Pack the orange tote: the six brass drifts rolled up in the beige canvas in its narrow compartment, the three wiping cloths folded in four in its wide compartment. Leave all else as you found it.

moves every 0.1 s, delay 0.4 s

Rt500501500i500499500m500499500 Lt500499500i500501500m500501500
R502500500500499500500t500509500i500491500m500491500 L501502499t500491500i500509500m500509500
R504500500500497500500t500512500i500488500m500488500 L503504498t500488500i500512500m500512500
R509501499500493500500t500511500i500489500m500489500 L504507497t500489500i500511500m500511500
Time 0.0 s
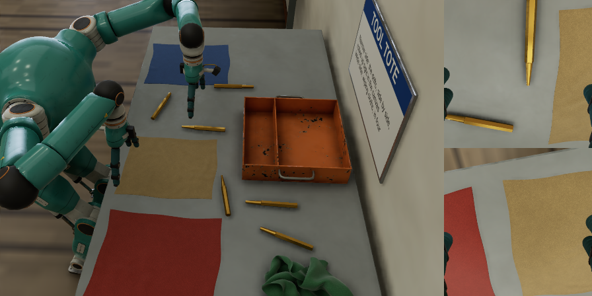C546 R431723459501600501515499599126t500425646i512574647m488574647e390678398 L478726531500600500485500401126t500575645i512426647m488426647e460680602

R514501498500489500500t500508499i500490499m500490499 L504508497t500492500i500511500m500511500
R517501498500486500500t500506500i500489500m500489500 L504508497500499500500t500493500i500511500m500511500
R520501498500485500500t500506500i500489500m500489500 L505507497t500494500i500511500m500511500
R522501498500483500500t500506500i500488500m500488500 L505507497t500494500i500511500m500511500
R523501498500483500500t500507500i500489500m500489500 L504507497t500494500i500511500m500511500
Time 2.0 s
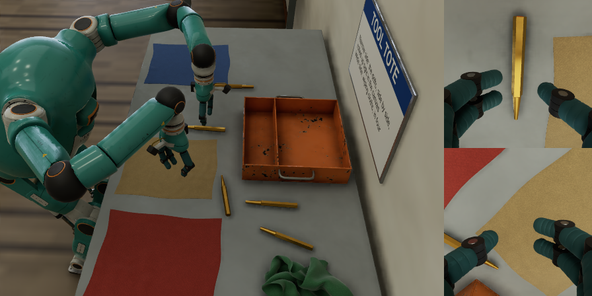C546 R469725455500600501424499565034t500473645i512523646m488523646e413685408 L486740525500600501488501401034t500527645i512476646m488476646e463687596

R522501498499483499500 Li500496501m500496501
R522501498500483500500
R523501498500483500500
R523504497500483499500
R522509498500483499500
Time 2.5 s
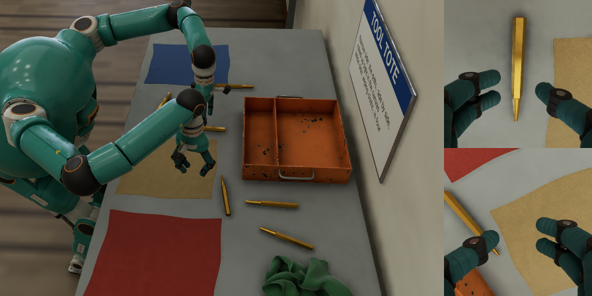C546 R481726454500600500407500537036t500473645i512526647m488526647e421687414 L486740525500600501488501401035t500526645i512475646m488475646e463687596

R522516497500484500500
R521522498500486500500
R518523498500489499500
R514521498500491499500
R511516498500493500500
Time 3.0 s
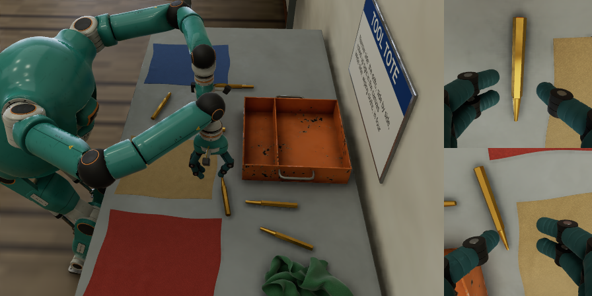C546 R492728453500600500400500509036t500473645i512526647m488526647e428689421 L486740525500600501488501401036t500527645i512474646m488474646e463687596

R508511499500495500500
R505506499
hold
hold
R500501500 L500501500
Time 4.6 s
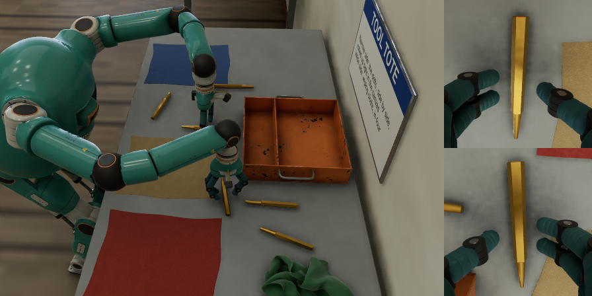C546 R502749451500600500401500487036t500473645i512526647m488526647e433698426 L486749525500600501488501401036t500527645i512474646m488474646e464692596

hold
Rt500504500i500496500m500496500 Lt500496500i500504500m500504500
R500501500i500495500m500495500 L501501500
Rt500505500i500495500m500495500 Lt500496500i500504500m500504500
Rt500504500i500495500m500495500 Lt500496500i500504500m500504500
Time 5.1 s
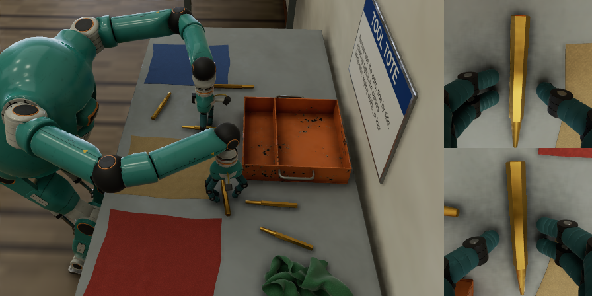C546 R502751451500600500401500487036t500473645i512526647m488526647e432699426 L486751525500600500488500401036t500527645i512474646m488474646e464693596

Rt500504500i500495500m500495500 Lt500496500i500504500m500504500
Rt500504500i500495500m500495500 Lt500496500i500504500m500504500
Rt500504500i500495500m500495500 Lt500496500i500504500m500504500
Rt500504500i500495500m500495500 Lt500496500i500504500m500504500
Rt500504500i500495500m500495500 Lt500496500i500504500m500504500
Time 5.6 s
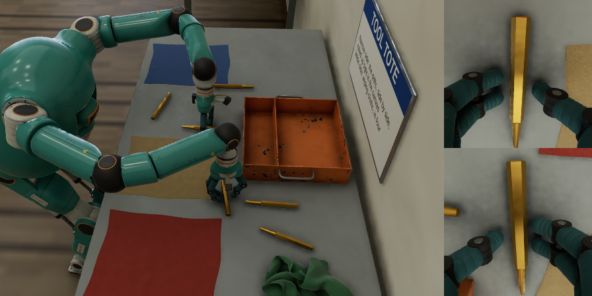C546 R502751451500600500401500487025t500478645i512520647m488520647e433699426 L486751525500600500488500401026t500522645i512479646m488479646e464693596

Rt500504500i500494500m500495500 Lt500496500i500504500m500504500
Rt500504500i500494500m500495500 Lt500496500i500504500m500504500
Rt500503499i500497499m500497499 Lt500501500i500499500m500504500
R501501500t500506497i500495497m500495497 L500500500t500495498i500504499m500504499
R501498500t500505498i500496498m500496498 L500497499
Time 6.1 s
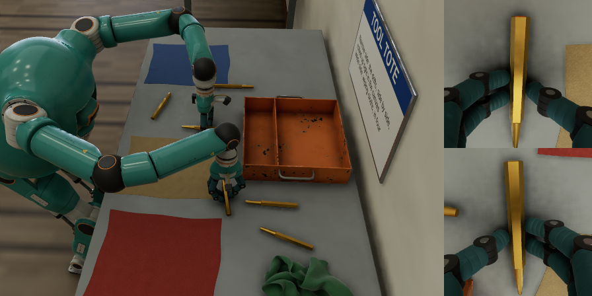C546 R502751451500600500401500487013t500483645i512514647m488514647e433699426 L486751525500600500488500401014t500516645i512484646m488485646e464693596

R500493500t500506498i500494498m500495498 L500493499t500494498
R499487501m500495499 L500487500m500504499
R498483502 L500483501i500503499m500503499
R494482504t500502499 L499480501500498500500t500497499i500503499m500503499
R489484508500501500500t500503499i500498499m500498499 L498481500500496500500t500501502i500501501m500501501
R481489513500503500500t500500502i500498501m500498501 L496486501501492500500t500500502i500502501m500502501
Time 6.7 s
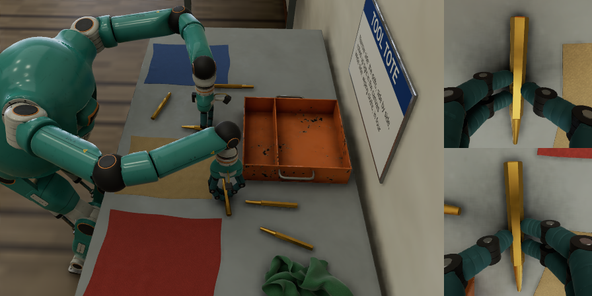C546 R502749451500600500401500487005t500488644i512509646m488509646e433699426 L486749525500600500488500401006t500511644i512488646m488488646e464692596

R474494519500504500500 L494491502500488500500t500499502i500502501m500503501
R470498522500504500500t500501502m500498501e491497488 L492495502500486500500t500497500i500504500m500504500
R470499522500503500500t500503501i500498501e491495490 L492498502500485500500t500496500i500505500m500504500e497494503
R482500513500502501500t500504500e494497494 L495500502t500497499i500502499m500502499
R494500504t500506497i500496498m500495498e499500499 L498500501500497500500t500490495i500508496m500508496
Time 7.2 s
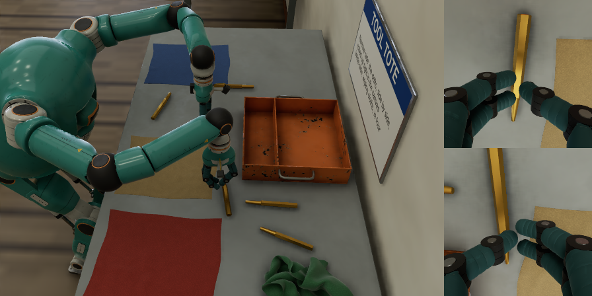C546 R496741456500600500401500490000t500491644i512506645m488506646e431695423 L485741526500600500497500400002t500510645i512490646m488491646e463688596

Rt500513493i500489495m500489495 Lt500483490i500513493m500514493
R501500499500500500500t500519489i500484492m500484492 Lt500483491i500513494m500514494
Rt500513493i500489495m500489495 Lt500491496i500507498m500508497
R500500500t500506497i500495498m500495498 Lt500498500i500501500m500502500
R500500500t500499501i500501501m500501501 Lt500502501i500498501m500499501
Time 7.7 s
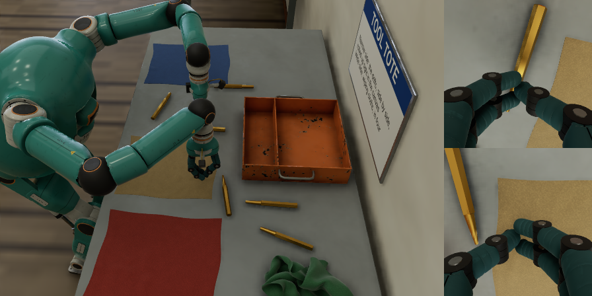C546 R486741463500600500400500494000t500494645i512504647m488504646e427694419 L482740526500600500513500401000t500505644i512495645m488495646e462686598

Rt500499500 Lt500509503i500490503m500491503
Lt500531508i500475507m500474507
Lt500553506i500452506m500451506
Lt500557500i500448501m500439498
Lt500541494i500462497m500455494
Lt500522493i500475494m500475493
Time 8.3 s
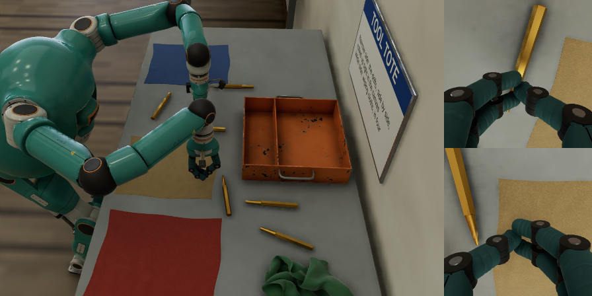C546 R486741463500600500400500494000t500495644i512502646m488502646e427694419 L482740526500600500513500401000t500504644i512495646m488496646e462686598

Lt500510496i500485495m500490496
Rt500502500i500499499m500499499
hold
Rt500501500m500499500
Rt500492503i500509503m500509503
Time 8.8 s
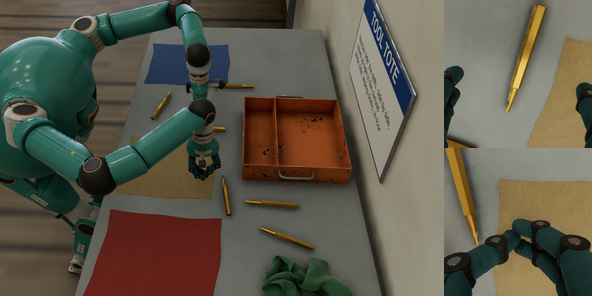C546 R486741463500600500400500494000t500494644i512503646m488503646e427694419 L482740526500600500513500401116t500569648i512438651m488432649e462686598

Rt500473508i500526507m500526507
Rt500450506i500552505m500552505
Rt500444499i500550501m500550501
Rt500462496i500541495m500546494
Rt500477494i500528494
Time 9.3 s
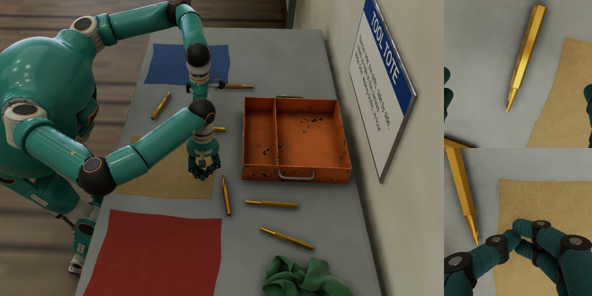C546 R486741463500600500400500494000t500494645i512503646m488503646e427694419 L482740526500600500513500401126t500575646i512427647m488426647e462686598

Rt500488495
Rt500492497i500508497m500506498
Rt500501499i500498499m500498499 Lt500495500i500504500m500504500
R501500499t500512499i500489499m500489499 Lt500488500i500512500m500512500
R502500499t500512500i500489500 L500500500500501500500t500489500m500512500
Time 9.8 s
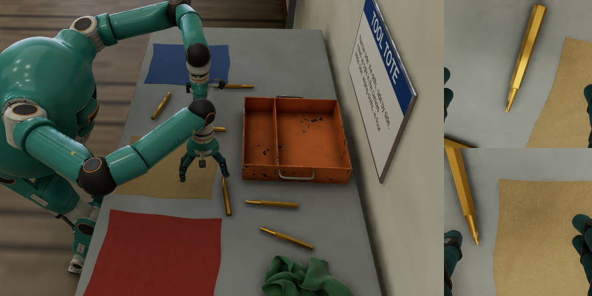C546 R486741463500600500400500494118t500431648i512566649m488568649e427694419 L482740526500600500513500401126t500575646i512426647m488426647e462686598

R503500498t500511499i500490499m500489499 L501501500t500490499i500510499m500511499
R503500498t500507500i500489500m500488500 L501502500500502500500t500493500i500510500m500511500
R504500497500499500500t500506500i500489500m500487500 L501502499500503500500t500494500i500511500m500511500
R505500496t500505500i500488500m500487500 L502502499500503500500t500494500i500512500m500512500
R507501496500499500500t500506500i500489498m500488496 L502502499500503500500t500494500i500511499m500511498
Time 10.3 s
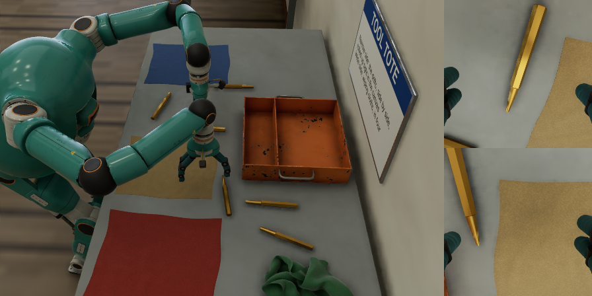C546 R487741463500600500400500494111t500435646i512563647m488563647e427694419 L482740526500600500513500401111t500565646i512437647m488437647e462686598

R507501495t500507500i500489493m500488490 L502503500500504500500t500493500i500512494m500512493
R508500495500499500500t500508500i500488487m500486485 L503503500500504500500t500492500i500512488m500512487
R509500494t500509497i500488486m500489488 L503503499500505500500t500491498i500512485m500512486
R510501494500499500500t500510494i500489491m500489494 L503504499500505500500t500491495i500510490m500510491
R510501493500498500500t500510491i500489496m500491498 L502504499500505500500t500491491i500510495m500510496
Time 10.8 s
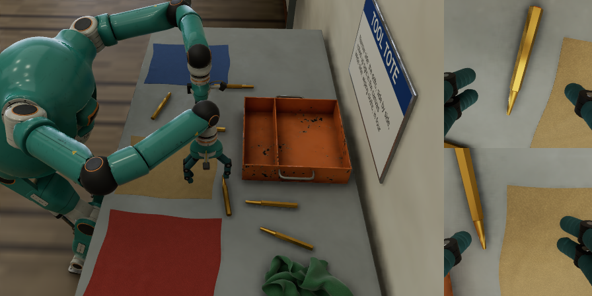C546 R489741461500600500400500493086t500444646i512549647m488547646e428695420 L483740526500600500509500400087t500556646i512451647m488452647e463687598

R510501493t500512487i500491498m500494499 L502503499500504500500t500490488i500509499m500509499
R509501494t500511489i500494499m500496499 L502502499500504500500t500489488i500506499m500506499
R508501495t500508493m500498500 L502502499500504500500t500490493i500504500
R508502494500499499500t500506498 L502502499500503500500t500493497m500501500
R508502494t500505500 L502502499500503500500t500494499i500501500
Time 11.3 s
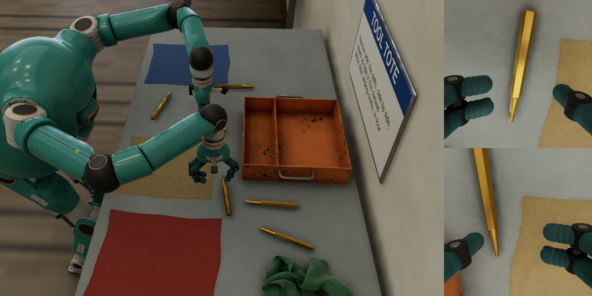C546 R494741458500600500400500490050t500460640i512528631m488526631e430695422 L484743526500600500499500400052t500541641i512471631m488472631e463688597

R507502495500499500500t500505500 L501502500t500495500
R506502496 L501502500500502500500t500496500
R505502497 L501502500500502500500
R505502497 L501501500500502500500
R504503497 L501501500
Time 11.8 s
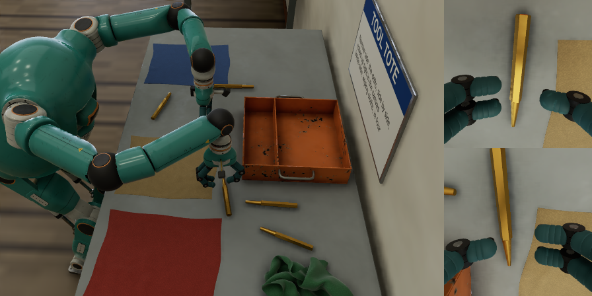C546 R499742454500600500401500489032t500473629i512522630m488522631e431695424 L486744525500600500493500400032t500527630i512478631m488478631e463689596

R503503497 L501501500500501500500
R503503498
R503502498
R502502499
R501502499
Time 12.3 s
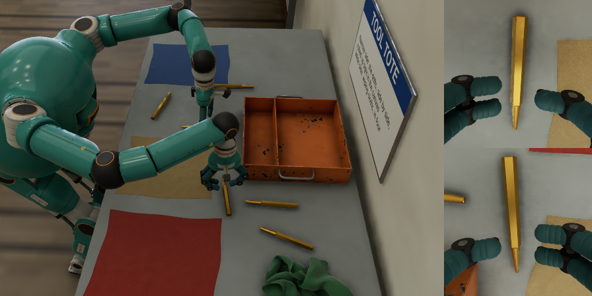C546 R501743452500600500401500488028t500477629i512522630m488522631e432696426 L486744525500600500489500401028t500523630i512478631m488478631e463689596

R501502499
hold
hold
hold
hold
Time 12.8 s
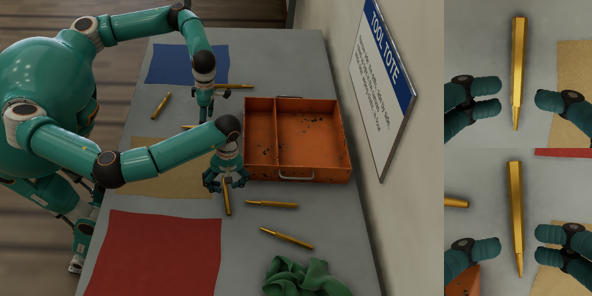C546 R503744452500600500401500488028t500477629i512522630m488522631e433697427 L486745525500600500489500401028t500523630i512478631m488478631e463689596

hold
R500504500 L500505500
R500509500 L500510500
R500513500 L500514500
R500514500 L500514499
R500515500 L500515499
R500514500 L500515500
R500512500 L500513500
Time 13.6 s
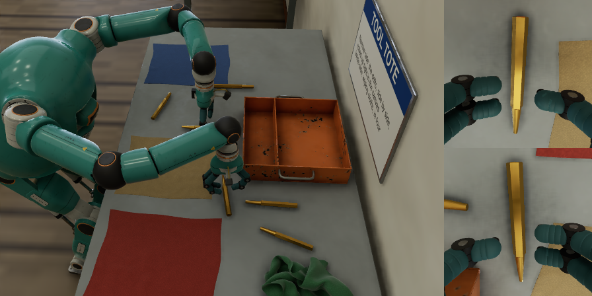C546 R503746451500600500401500488028t500477629i512522630m488522631e433698427 L486747525500600500489500401028t500523630i512478631m488478631e463691596

R500509500 L500509500
R500505500 L500505500
R500502500
hold
hold
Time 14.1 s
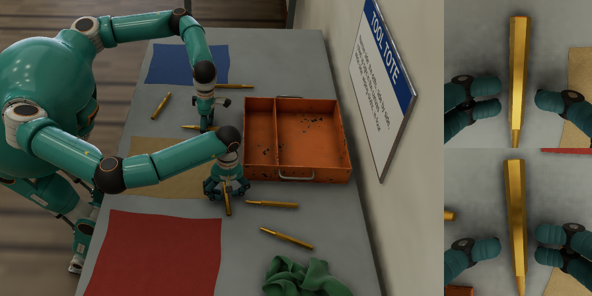C546 R503753451500600500401500488028t500477629i512522630m488522631e433701426 L486754525500600500489500401028t500523630i512478631m488478631e464694596

R500501500 L500501500
R500502500 L500502500
Ri500499500m500498500 L500502500
R500502500t500503499i500497499m500496499
Rt500506498i500495498m500495498
hold
Rt500502500i500498500m500498500 Lt500497500i500504500m500504500
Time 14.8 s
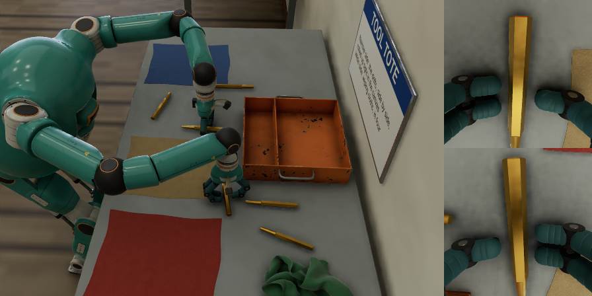C546 R503755451500600500401500488028t500477629i512522630m488522630e433702426 L486756525500600500489500401028t500523630i512478631m488478631e464695596

Ri500499501 Lt500496500i500505500m500505500
Rt500500501i500499501m500499501 Lm500505500
Ri500498500m500498500 Lt500497500i500505500m500505500
Rt500501500m500498500 Lt500497500i500505500m500505500
Rt500502500i500498500m500498500 Lt500497500m500505500
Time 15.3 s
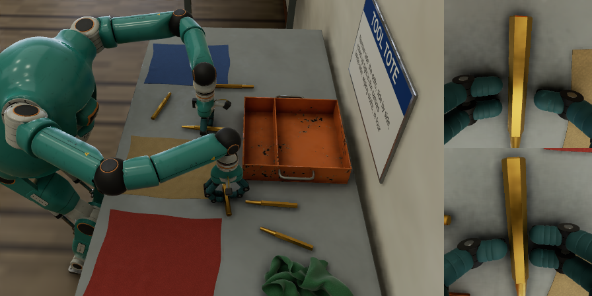C546 R503756451500600500401500488018t500482627i512518629m488517629e433702426 L486756525500600500489500401025t500522629i512480630m488480630e464695596

Lt500497500i500499500m500505500
Lt500496500m500500501
Rt500501500i500498500m500498500 Lt500500499i500501500m500500499
Lt500499498i500504499m500502498
Rt500501500
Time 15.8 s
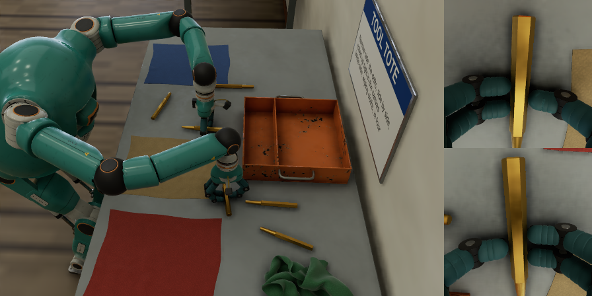C546 R503755451500600500401500488015t500483628i512516629m488515629e433702426 L486756525500600500489500401014t500517629i512486630m488486630e464695596

Rt500502500m500498500 L500501500t500498499m500503499
Li500502500
Ri500498500
Rm500498500
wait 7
R500500500 L500499500
R500498500 L500497500
R501495500e499494500 L500494500
R500492500t500503499i500498499m500497499 L500492500t500497499i500502499
R500491500 L500492500i500503499m500502500
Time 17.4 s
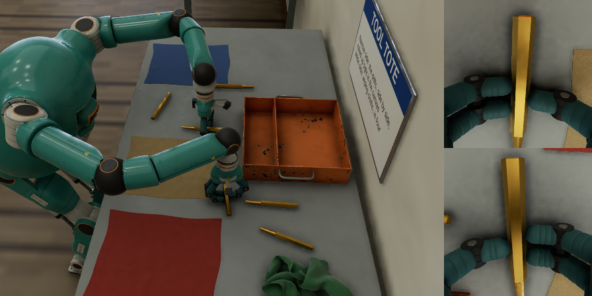C546 R503755451500600500401500488013t500484628i512514630m488514630e433702426 L486756525500600500489500401013t500517629i512487630m488487630e464695596

R500491500i500498500 L500491500
R500491500t500501500 L500490500t500497499m500503499
R500491500t500501501i500498501m500498501 L500489500
R500491500t500503502i500496501m500497501 L501489500
R500491500t500504501i500496501m500496501 L501490500i500503499m500503499
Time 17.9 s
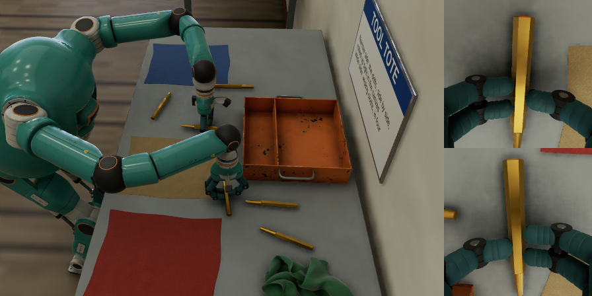C546 R503753451500600500401500488009t500486628i512513629m488512629e433700426 L486753525500600500489500401010t500516629i512488630m488488630e464694596

R500494500t500504501i500495501m500496501
Rt500504500i500495500m500495500
Rt500504500
Rt500501499i500498499m500499499
R500500500t500502498i500497498m500498498 Lt500495497i500504498m500504498
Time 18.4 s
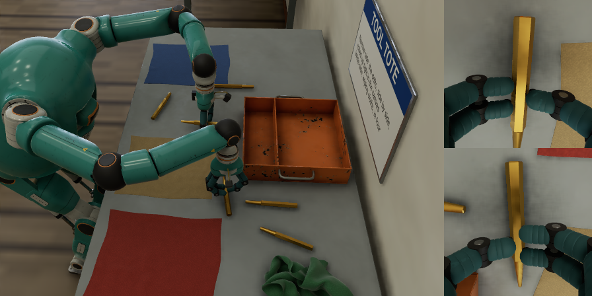C546 R503747451500600500401500488001t500490629i512508631m488508630e433698426 L486748525500600500489500401010t500516629i512489630m488489630e463692596

Rt500502498m500497498 Lt500493496i500505497m500506497
Rm500498499 Li500505498
Rt500501500i500499500m500499500 L498499498500498500500t500493496
L497499497500496500500t500493496
L495499496500495500500
